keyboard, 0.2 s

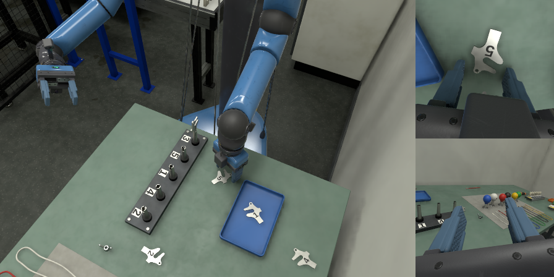R -389 652 590, 42 -6 -91, -85 -37 -37, 57. L 64 853 486, 0 100 0, -64 0 77, 57. Base. Camera 869, 0 82 58, 100 0 0

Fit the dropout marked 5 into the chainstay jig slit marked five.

L> f3
